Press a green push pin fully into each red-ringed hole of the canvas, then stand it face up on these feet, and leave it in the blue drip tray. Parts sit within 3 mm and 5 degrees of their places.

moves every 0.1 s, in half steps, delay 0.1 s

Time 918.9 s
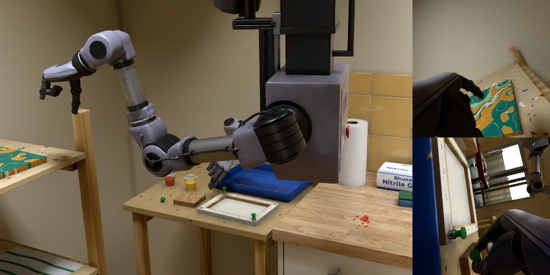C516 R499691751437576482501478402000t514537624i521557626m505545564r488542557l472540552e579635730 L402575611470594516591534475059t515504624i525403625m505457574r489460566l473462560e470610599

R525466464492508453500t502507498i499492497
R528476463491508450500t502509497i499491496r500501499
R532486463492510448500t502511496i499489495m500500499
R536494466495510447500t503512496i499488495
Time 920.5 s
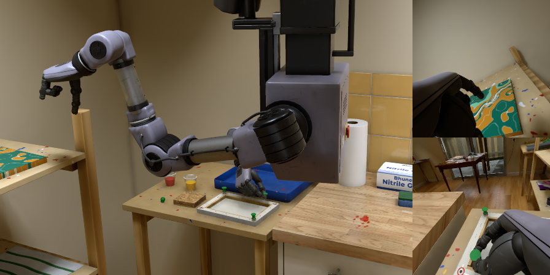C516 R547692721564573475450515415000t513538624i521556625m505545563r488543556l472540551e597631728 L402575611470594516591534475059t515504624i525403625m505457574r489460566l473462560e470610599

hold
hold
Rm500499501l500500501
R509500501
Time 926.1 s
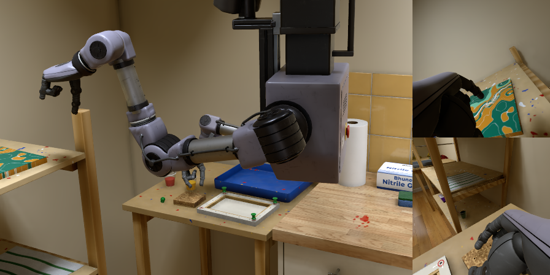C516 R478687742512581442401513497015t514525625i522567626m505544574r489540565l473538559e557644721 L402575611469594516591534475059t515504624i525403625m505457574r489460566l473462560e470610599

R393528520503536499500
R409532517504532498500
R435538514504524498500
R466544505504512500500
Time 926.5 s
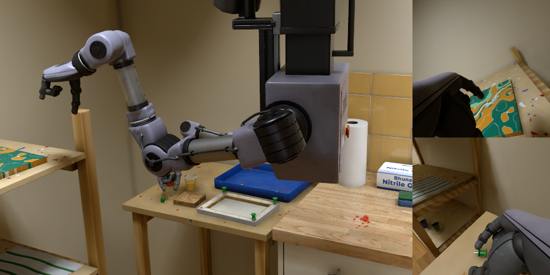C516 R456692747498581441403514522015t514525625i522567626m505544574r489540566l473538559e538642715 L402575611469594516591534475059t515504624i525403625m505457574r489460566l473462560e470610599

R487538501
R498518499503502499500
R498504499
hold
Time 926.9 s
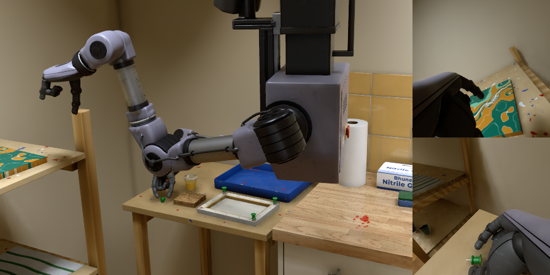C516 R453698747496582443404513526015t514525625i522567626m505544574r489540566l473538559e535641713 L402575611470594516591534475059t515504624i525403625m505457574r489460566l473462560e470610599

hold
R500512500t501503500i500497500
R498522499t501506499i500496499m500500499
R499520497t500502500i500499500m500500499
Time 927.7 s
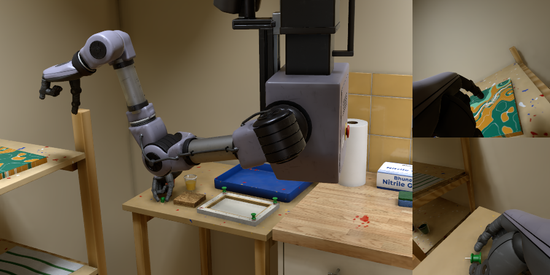C516 R453702747496582443404513526005t516532624i522560624m505543573r489540565l473538559e533640713 L402575611469594516591534475059t515504624i525403625m505457574r489460566l473462560e470610599

Rt499496501l500500501
Rt499498501
Rt500503500i500500501
Rt500504500i500498501
Rt500505500
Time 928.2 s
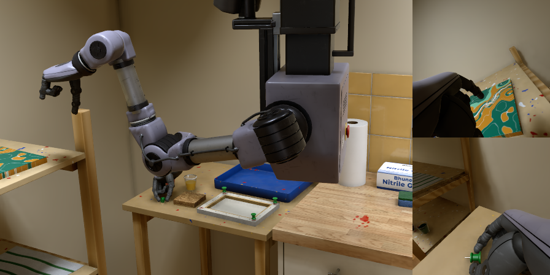C516 R453702747496582443404513526006t515531624i522560625m505543575r489540566l473538560e533640713 L402575611470594516591534475059t515504624i525403625m505457574r489460566l473462560e470610599

Rt500504500i500496500
Rt500504500i500495500
Rt499504500
Rt500501499i500498499
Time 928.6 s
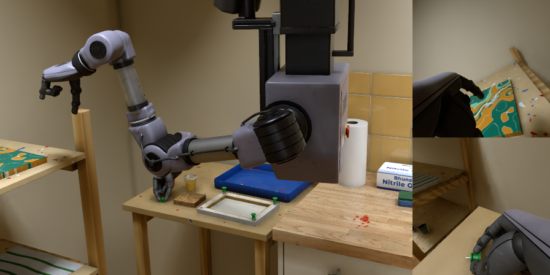C516 R452702747496582443404513526001t516534625i521557626m505543575r489540566l473538560e533640713 L402575611470594516591534475059t515504624i525403625m505457574r489460566l473462560e470610599

Rt500508498i499493497m500500498r500500499l500500498
Rt501514495i499487494m500500497r500500497
R502504497t501517494i499484493m500500497l500500497
R502496497t501517494m500500497r500500497
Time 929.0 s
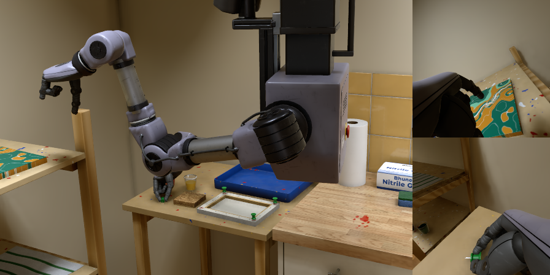C516 R453702747496582443404513526000t516535624i521555625m505543573r489540565l473538559e533640713 L402575611470594516591534475059t515504624i525403625m505457574r489460566l473462560e470610599

R501488498m500500497r500500497l500500498
R500476500t503513496i499487495m500500497r500500497l500500498
R499466502t504508498i499493498m500500497r500500497l500500498
R500476500t504506498i499494498m500500497r500501497l500500498
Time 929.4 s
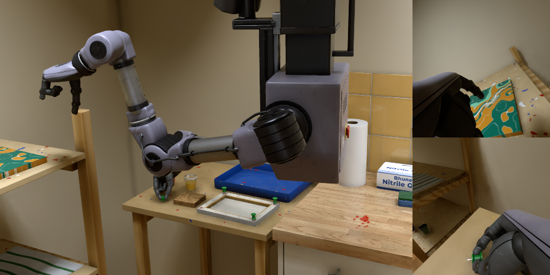C516 R453698747496582443404513526000t513536624i521555625m505543569r489540561l473538556e536642713 L402575611470594516591534475059t515504624i525403625m505457574r489460566l473462560e470610599

Rt504507498m500500497l500501498
Rm500500497r500501498l500501498
Rm500501498r500501498l500501498
R500496500
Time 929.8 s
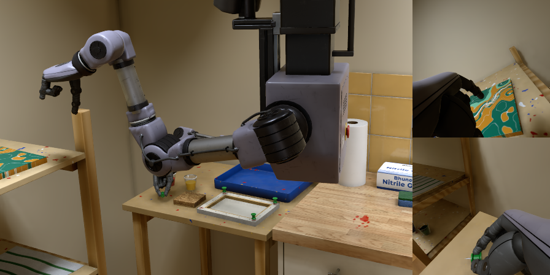C516 R453696747496582443404513526000t515536624i521555625m505544565r488541558l473539553e536642713 L402575611470594516591534475059t515504624i525403625m505457574r489460566l473462560e470610599

R506480494504496500500
R515466488512490503500
R532468475526482507500t502508498m500500499r500501500l500501499
R546478460538474512500t502510497i499491496
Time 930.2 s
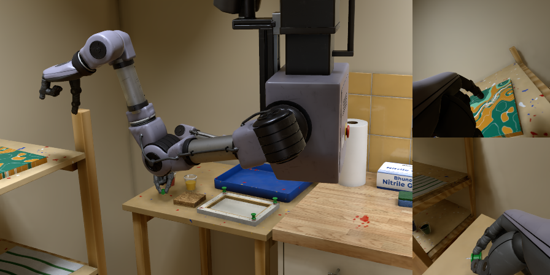C516 R454692746497585447403511523000t515536624i521555625m505544564r488542556l473539552e540645713 L402575611470594516591534475059t515504624i525403625m505457574r489460566l473462560e470610599

R554486451541470514500t502512496i499489495
R557490451541470514500t503514496i499488495r500500499
R558492449543470515500t503515495i499487495
R559494447544472516500t504517494i499485494
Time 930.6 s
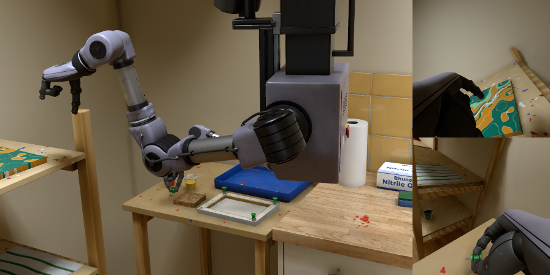C516 R467688736496598479400496501000t515536624i521555625m505544563r488543556l472540551e567655711 L402575611470594516591534475059t515504624i525403625m505457574r489460566l473462560e470610599

R563496445544470516500t504516494i499484493m500501499
R565498444546470517500
R562502449543470518500t504516494i499484493
R557508453538472514500
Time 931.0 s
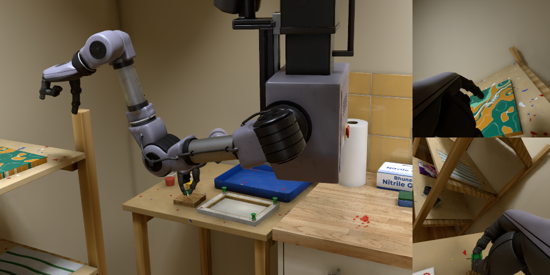C516 R480687725484598512404488476000t514537624i521555625m505545562r488543555l472540551e591656706 L402575611470594516591534475059t515504624i525403625m505457574r489460566l473462560e470610599

R542518467527480510500
R523524482515490507500
R509518494505496503500t504514495i499486494
Rt504509498i499491497r500501500
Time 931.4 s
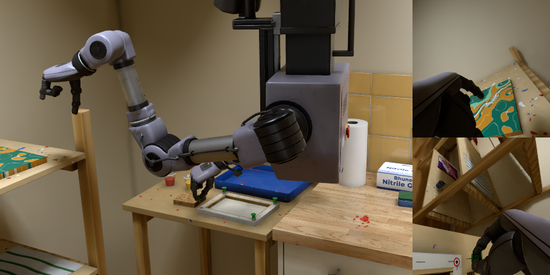C516 R488691720475593527408486462000t514537624i521555625m505545562r488543555l472540551e600657701 L402575611470594516591534475059t515504624i525403625m505457574r489460566l473462560e470610599

Rt504507498i500493497
Rm500500501r500500501
R501500498503500502500
R504502493518500516500t502508498
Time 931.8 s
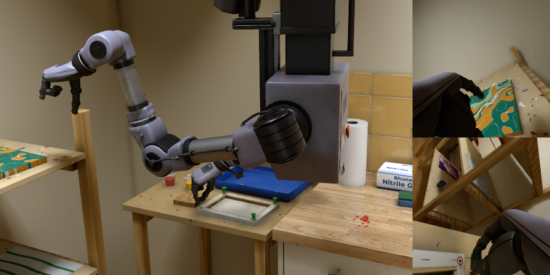C516 R488691720475593527409486462000t516536624i521556625m505545562r488543556l472540551e600657701 L402575611470594516591534475059t515504624i525403625m505457574r489460566l473462560e470610599

R510504487535500531500
R514510485542500538500i499491497
R513512487544500539500t502511496i499490496
R509512489535500531500t502513496i499488496
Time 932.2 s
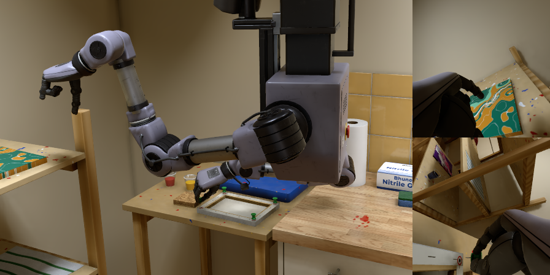C516 R489692718458579545412478458000t516536625i521556625m505545563r488543556l472540551e607660687 L402575611470594516591534475059t515504624i525403625m505457574r489460566l473462560e470610599

R507512493523500519500t503514495i499487495
R503510499513500510500t503512496i499488495r500500499
R500508500t502507498i499492497
R500508500
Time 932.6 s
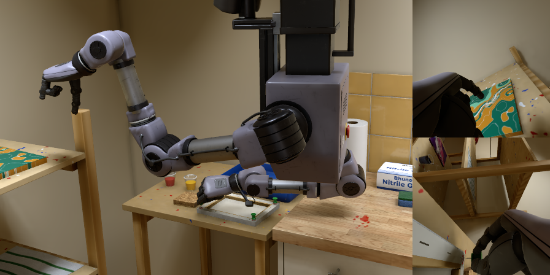C516 R490693717447561559416472453000t515536624i521555625m505545563r488543556l472540551e611663674 L402575611470594516591534475059t515504624i525403625m505457574r489460566l473462560e470610599

R500508500r500500501
R502508501
R502510501
R503512499
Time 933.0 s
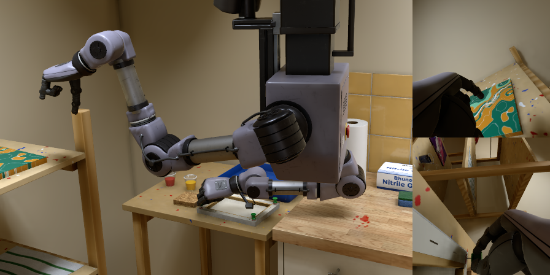C516 R490695717446560559416472453000t515536624i521555625m505545563r488543556l472540551e611663673 L402575611470594516591534475059t515504624i525403625m505457574r489460566l473462560e470610599

R503512499t503510497i499491497
R503512499t504511497i499489496r500500499
Rt505513496i499487495
R500502500t505513495i499485493
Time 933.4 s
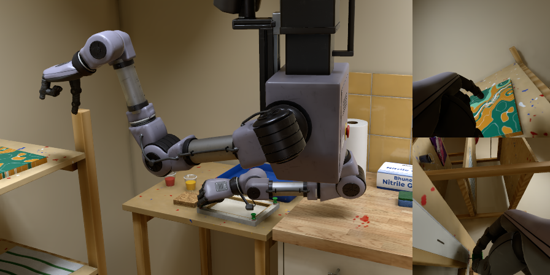C516 R490696717446560559417472453000t514537624i521556626m505545563r488543556l472540551e611663672 L402575611470594516591534475059t515504624i525403625m505457574r489460566l473462560e470610599

R497496501t506515495i499483493
Rt505516494i498483492
Rt504511496i499489495m500500499
Rt504507498i500493498
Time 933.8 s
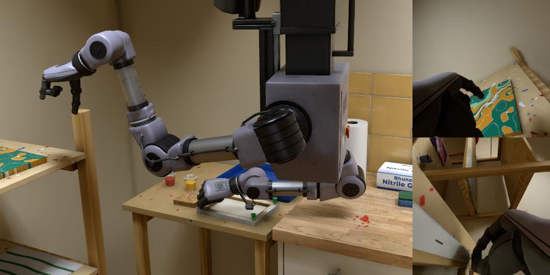C516 R490696717447561559416472453000t515537624i521555625m505545563r488543556l472540551e610663673 L402575611470594516591534475059t515504624i525403625m505457574r489460566l473462560e470610599

hold
Rm500500501r500500501
R500500500i499492497
Rt501504499i499496499
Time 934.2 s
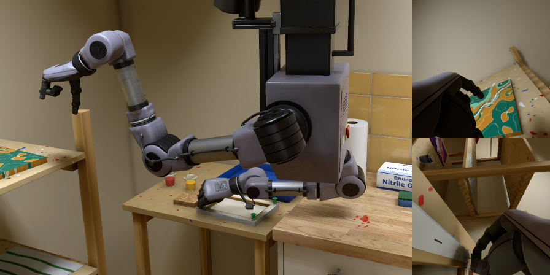C516 R490695717447561559416472453000t516536624i521555626m505545562r488543556l472540551e610663673 L402575611470594516591534475059t515504624i525403625m505457574r489460566l473462560e470610599

Rt500501500i500501500m500500499r500500499
Rt500499500r500500499
Ri500501500
Rt500499500i500501500
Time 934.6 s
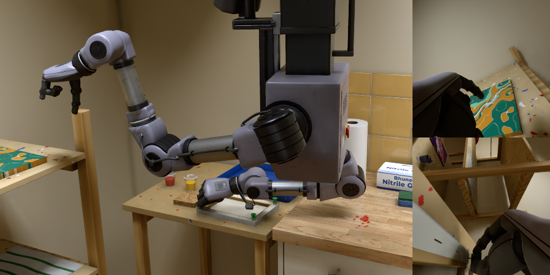C516 R490695717447561559416472453003t515534625i521557626m505545562r488543556l472540551e610663673 L402575611470594516591534475059t515504624i525403625m505457574r489460566l473462560e470610599

Rt500499500i500501500
Rt501495500i501505500m500500501r500500501
Rt501490500i501509500m500499505r500498505l500499504
Rt500492500i501509500m500498507r500497506l501498505
Rt499496500m500498507r500498507l501498506
Rt499500500m500500506r500499505l500499504
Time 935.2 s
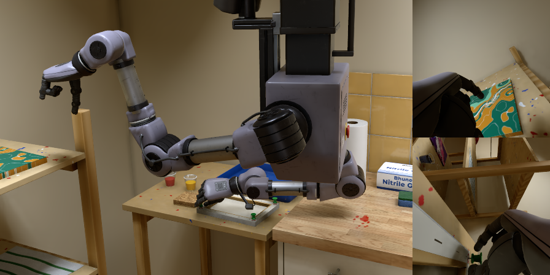C516 R490695717447561559416472453014t516526625i522565626m505544567r489541560l473539554e610663673 L402575611470594516591534475059t515504624i525403625m505457574r489460566l473462560e470610599

Rm500500505r500500504l500500503
R500498500
R500492500
R500484500
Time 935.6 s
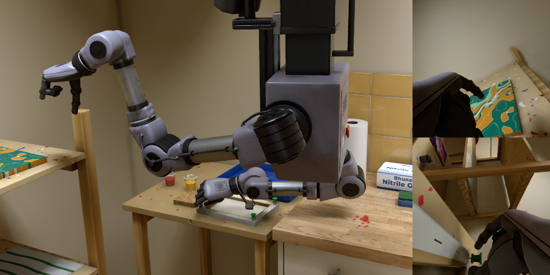C516 R490695717447561559416472453015t515526625i522568626m505543574r489540566l473538559e611663673 L402575611470594516591534475059t515504624i525403625m505457574r489460566l473462560e470610599

R500474500
R500464500499500497500
R499456502498498492500
R493456503493496481500
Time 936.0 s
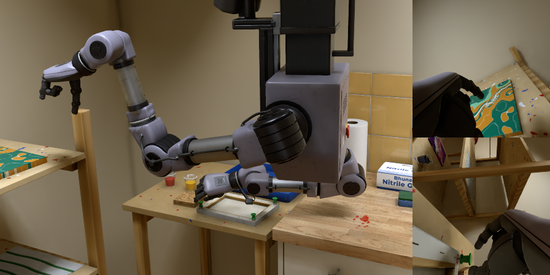C516 R490690717447561559416472453015t515526625i522568626m505543574r489540566l473538559e611662675 L402575611470594516591534475059t515504624i525403625m505457574r489460566l473462560e470610599

R486466503485492467500
R483480501478488456500
R486490500476486452500
R489496498474484451500
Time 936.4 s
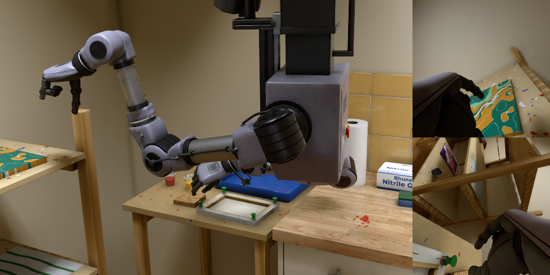C516 R488683717463580546414490449015t515526625i522568626m505543574r489540566l473538559e601659695 L402575611469594516591534475059t515504624i525403625m505457574r489460566l473462560e470610599

R493500500473482453500
R496502502470482453500
R498500503468482457500
R500502504467480458500
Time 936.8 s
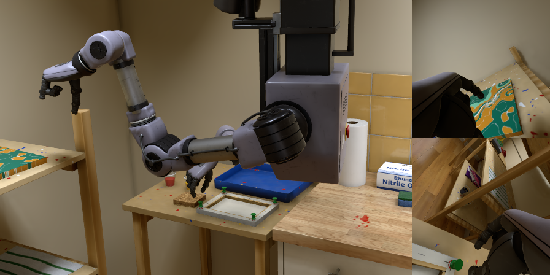C516 R488684717486595528420506440015t515526625i522568626m505543574r489540566l473538559e589657706 L402575611469594516591534475059t515504624i525403625m505457574r489460566l473462560e470610599

R501506506468480461500
R501508506469482467500
R502510504474488477500
R503508502485494486500
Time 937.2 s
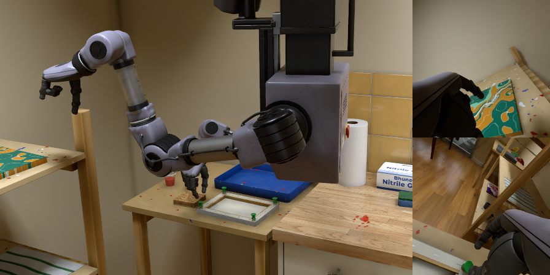C516 R489685717512599504433511427015t515526625i522568626m505543574r489540566l473538559e572655711 L402575611469594516591534475059t515504624i525403625m505457574r489460566l473462560e470610599

hold
hold
R500502500500500500500
hold
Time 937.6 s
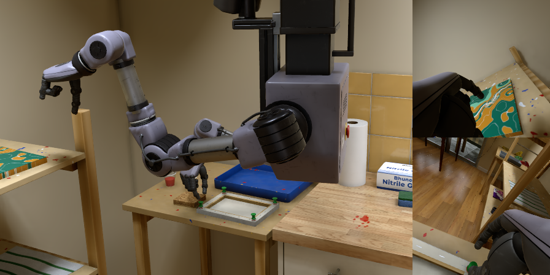C516 R489686717518598498435510424015t515526625i522568626m505543574r489540566l473538559e568655711 L402575611470594516591534475059t515504624i525403625m505457574r489460566l473462560e470610599

hold
Rt504502500i500504500m500500501
Rt528515497i502524500m500499515r500499507l500499502
Rt547534485i505546493m500528545r500508533l501498514
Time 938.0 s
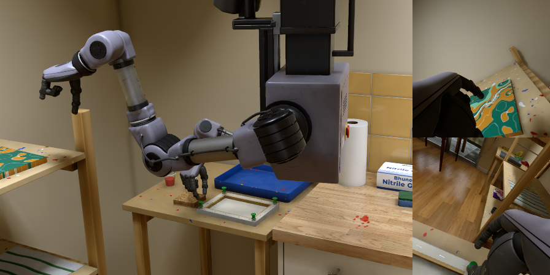C516 R489686717518598498435510424015t524529625i523575627m505542578r489539568l473538560e568655711 L402575611470594516591534475059t515504624i525403625m505457574r489460566l473462560e470610599

Rt545551468i507563475m500581544r497549553l496522540
Rt519558458m500601513r492593531l487566536
Rt494545465i503525481m500575486r492590499l484580511
Ri501511490m500532482
